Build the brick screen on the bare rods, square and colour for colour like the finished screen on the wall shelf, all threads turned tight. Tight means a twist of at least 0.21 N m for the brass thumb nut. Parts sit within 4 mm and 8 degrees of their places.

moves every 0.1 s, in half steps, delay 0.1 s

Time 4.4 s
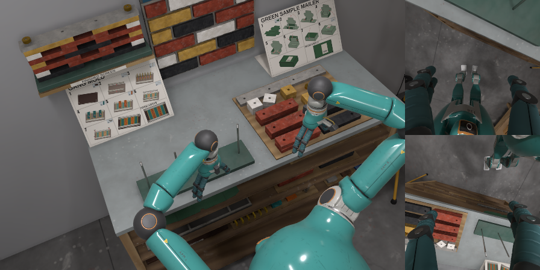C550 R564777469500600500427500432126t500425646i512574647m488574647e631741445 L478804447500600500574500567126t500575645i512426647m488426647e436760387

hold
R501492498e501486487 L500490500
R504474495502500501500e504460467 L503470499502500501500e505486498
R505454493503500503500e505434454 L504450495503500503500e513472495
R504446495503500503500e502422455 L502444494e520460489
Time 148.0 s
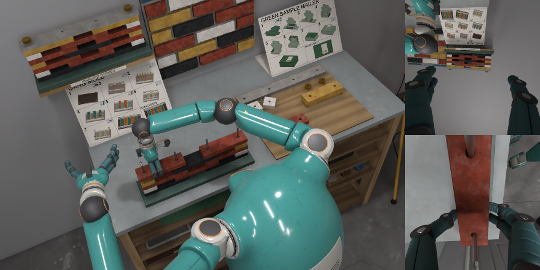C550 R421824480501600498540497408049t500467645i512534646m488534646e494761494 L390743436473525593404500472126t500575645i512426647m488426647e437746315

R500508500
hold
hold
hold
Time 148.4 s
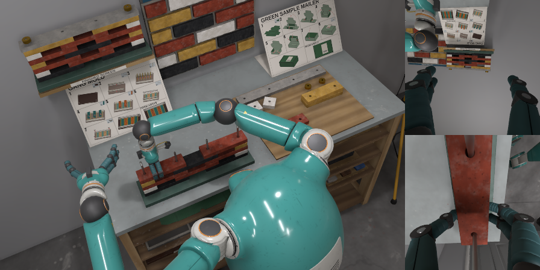C550 R421826480501600498540497408049t500467645i512534646m488534646e494762494 L390743436473525593404500472126t500575645i512426647m488426647e437747315

Rt500518495i500485497m500485497
R500500500500502500500t500501500i500499500m500499500
Rt500499500i500501500m500501500
R500496500500500500500t500498500i500503500m500503500
R500472500t500497500i500504500m500503500
R502442501t500492500i500508500m500508500
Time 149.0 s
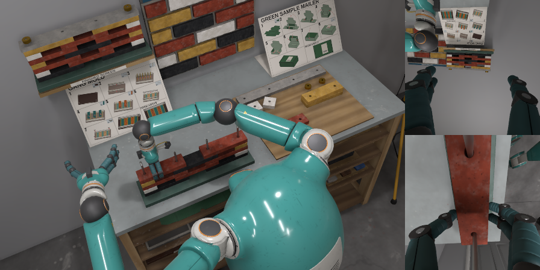C550 R421825480501600498539497408054t500464645i512536647m488536647e493762494 L390743436473525593404500472126t500575645i512426647m488426647e437747315

R502408501t500490500i500508500m500508500
R508390506t500492500
R535402530501504503500t500496500e536438533
R567432557500508504500e569444582
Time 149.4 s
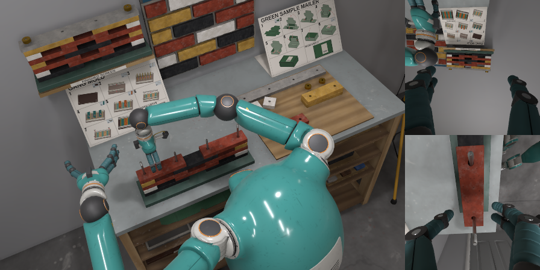C550 R421808480501600498540498408071t500456645i512543647m488543647e495754492 L390743436473525593404500472126t500575645i512426647m488426647e437747315

R590464578499512506500e595462608
R601488585497514507500e607480611
R601500585497514507500e612490599
R601502585498514506500e614498584
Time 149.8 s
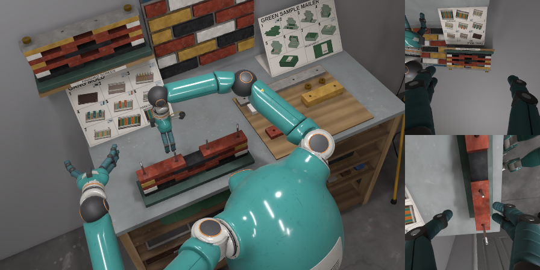C550 R438798496496600498532500405073t500454645i512544647m488544647e513745513 L390743436473525593404500472126t500575645i512426647m488426647e437746315

R601498585499514506500e617498568
R602500586499514506500e620502556
R602500586499514506500e621504543
R602500587499514506500e621508533
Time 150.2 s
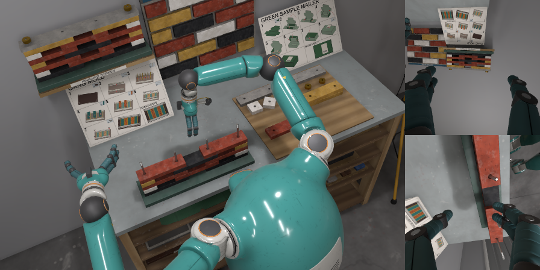C550 R460798514490599499522501402073t500454645i512544647m488544647e539744528 L390743436473525593404500472126t500575645i512426647m488426647e437747315

R600502587499514506500e619510523
R600502587499514506500e616512513
R601512585499516506500e611516505
R599516584499516508500e609516495
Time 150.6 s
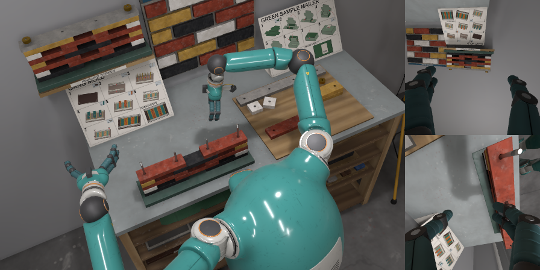C550 R482799533485599500511502401073t500454645i512544647m488544647e565747534 L390743436473525593404500472126t500575645i512426647m488426647e437747316

R598534581499514508500e601520489
R594546580499514506500e591522485
R590556578499514506500e582520481
R588564575499514506500
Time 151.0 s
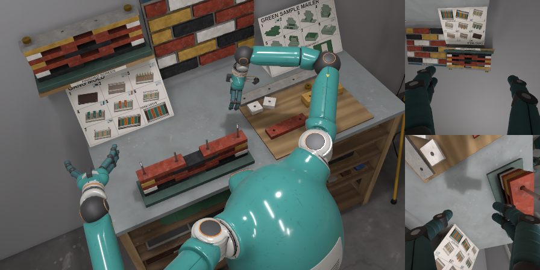C550 R503805551479598502500502400073t500454645i512544647m488544647e588751532 L391743436473525593404500472126t500575645i512426647m488426647e437746315

R588562575501514509500
R588562575501514509500
R589564576499516506500
R587562577499516506500
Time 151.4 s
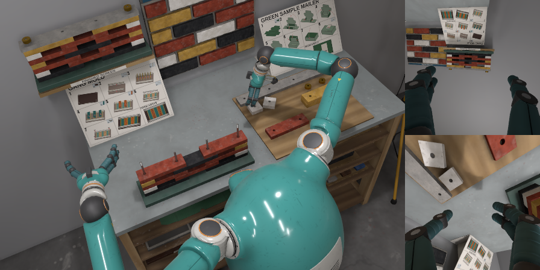C550 R522818567473596503489500401073t500454645i512544647m488544647e602755527 L390743436473525593404500472126t500575645i512426647m488426647e437746315

R586562574501514509500
R582558568501512507500
R566546555500510504500
R544532539500508504500
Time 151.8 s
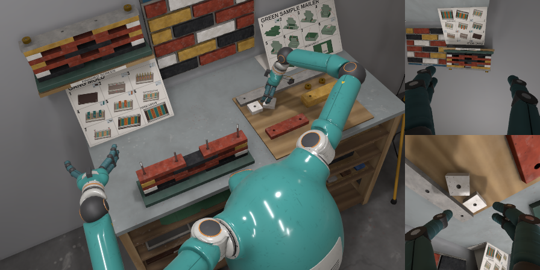C550 R540832582468595506479499402073t500454645i512544647m488544647e607759525 L390743436473525593404500472126t500575645i512426647m488426647e437746315

R522516520
hold
R498500499
hold
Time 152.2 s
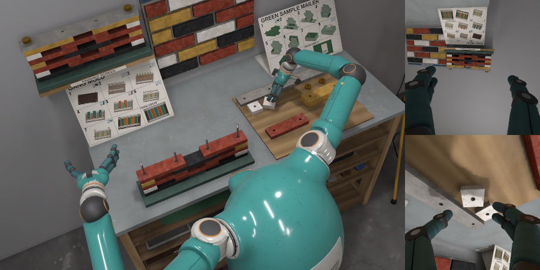C550 R546836588466594507475498403073t500454645i512544647m488544647e608760525 L390743436473525593404500472126t500575645i512426647m488426647e437746315

hold
hold
R500520500t500506500i500495500m500495500e495496502
R501542498e490506509
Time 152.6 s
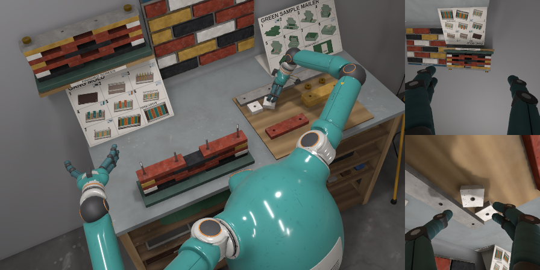C550 R546836588467594507475499403073t500455645i512544647m488544647e608760525 L390743436473525593404500472126t500575645i512426647m488426647e437746315

R498556499i500495500m500495500
R500558500t500505500i500495500m500495500
R500548500t500505500i500495500m500495500
R500532500t500505500i500495500m500495500
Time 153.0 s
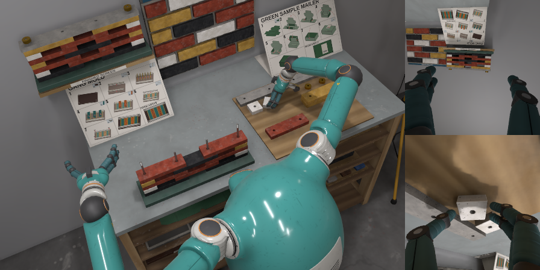C550 R546848587467594507475498403060t500461645i512538647m488538647e606763527 L390743436473525593404500472126t500575645i512426647m488426647e437747315

R500516500t500505500i500495500m500495500
R500504500500502500500t500500501i500495500m500495500
Rt500499500m500499500
Rt500506499m500496499
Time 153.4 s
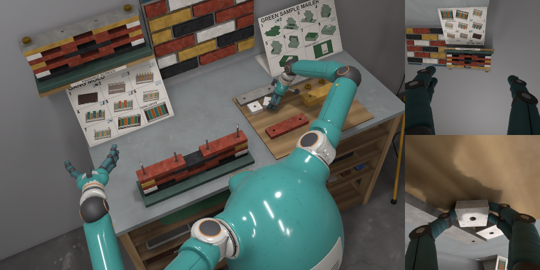C550 R546851587466594507475498403054t500463646i512535647m488534647e605765528 L390743436473525593404500472126t500575645i512426647m488426647e437747315

Rt500522494i500487497m500486497
R501498503t500534489i500477494m500476494
R501474503t500535486i500472492m500472492
R500444500t500535486i500471491m500470491
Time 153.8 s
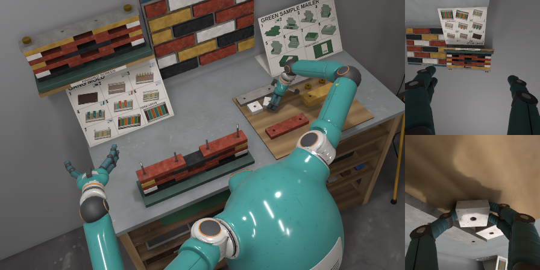C550 R546851587467594507474498403050t500467645i512534646m488534646e605765528 L390743436473525593404500472126t500575645i512426647m488426647e437747315

R489410491500498500500
R475396478500496500500t500534487i500471492
R447406457500492500500
R423428436500486500500
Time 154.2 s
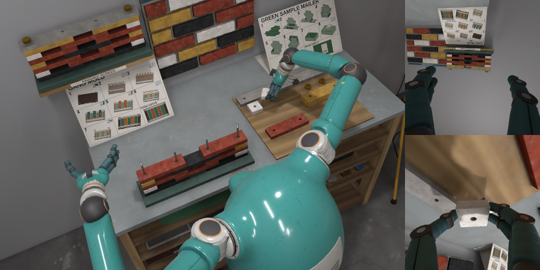C550 R542831584467594507476499403049t500467645i512534646m488534646e608759525 L390743436473525593404500472126t500575645i512426647m488426647e437747315

R410440426500484500500e487482505
R408442425500484500500e476482509
R408442425500484500500
R408444425500484500500
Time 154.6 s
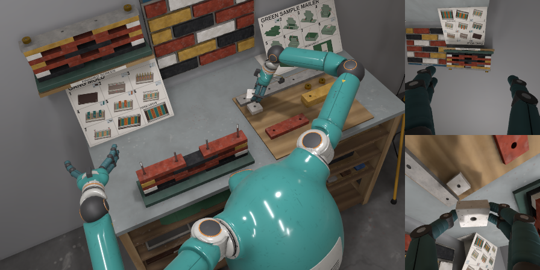C550 R523818569466594504488499401049t500468645i512534646m488534646e606755525 L390743436473525593404500472126t500575645i512426647m488426647e437746315

R408446425498484499500
R408444425498484499500
R406444425499486502500e437482521
R406448425499486502500e431478518
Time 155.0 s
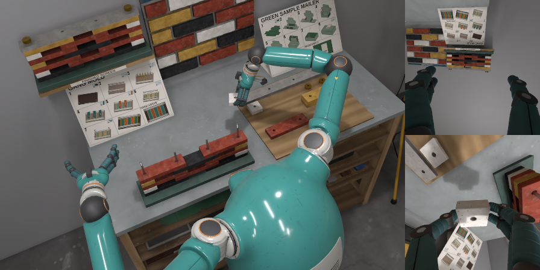C550 R503806553467594499499499400049t500468645i512534646m488534646e596753530 L390743436473525593404500472126t500575645i512426647m488426647e437746315

R405458422500484500500e420480518
R401470420500484500500
R400482420500484500500
R400490420499484502500
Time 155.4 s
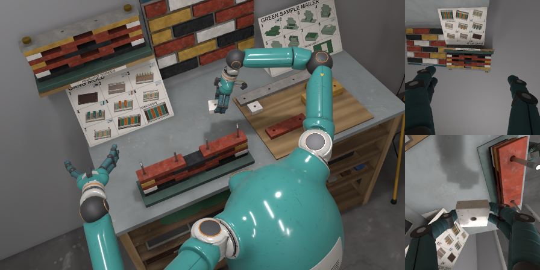C550 R482798536467594496511499401049t500468645i512534646m488534646e579749534 L390743436473525593404500472126t500575645i512426647m488426647e437746315

R400496418499484502500e398490499
R399498417500486500500e393488491
R397500416500486500500e390492483
R398502419500484500500e390498477
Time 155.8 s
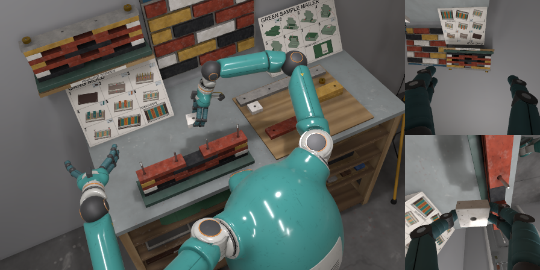C550 R461797518468594492522499402049t500468645i512534646m488534646e556748534 L390743436473525593404500472126t500575645i512426647m488426647e437746315

R398502419499484502500e390500468
R400500420499486502500e394502458
R402496419499486502500e396502448
R409500424500486500500e404504445
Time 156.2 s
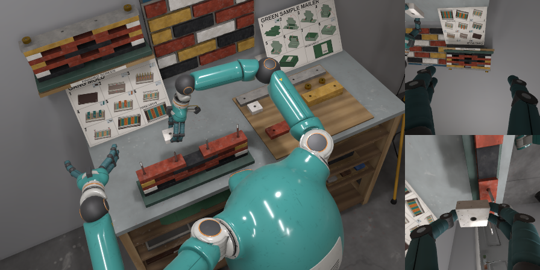C550 R439797500469594487533498406049t500468645i512534646m488534646e532747527 L390743436473525593404500472126t500575645i512426647m488426647e437746315

R428502440500488500500e425506452
R449500461501492503500
R474494480
hold
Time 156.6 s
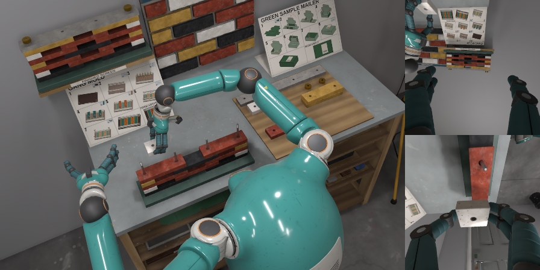C550 R425798488470594485540498408049t500468645i512534646m488534646e515748516 L390743436473525593404500472126t500575645i512426647m488426647e437747315

hold
hold
R484500482
R466500463
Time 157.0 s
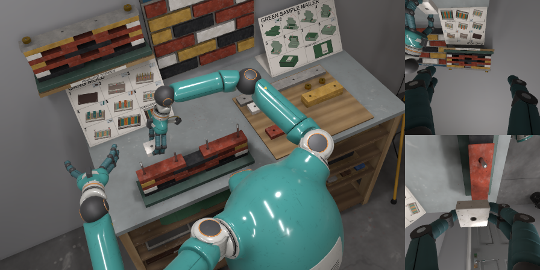C550 R424798488469594485540498408049t500468645i512534646m488534646e515748516 L390743436473525593404500472126t500575645i512426647m488426647e437746315

R452500451
R452500451
R465504465500498500500
R483510484e484500478
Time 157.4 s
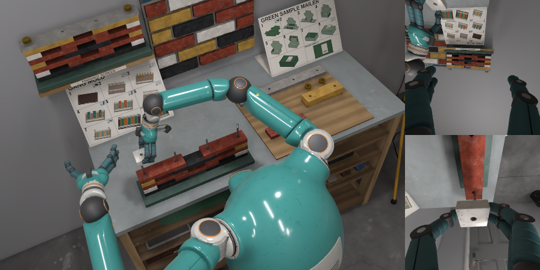C550 R415798478470594485540498408049t500468645i512534646m488534646e505750507 L390743436473525593404500472126t500575645i512426647m488426647e437746315

R495514496e494500493
R499516497
R500530500
R500536500
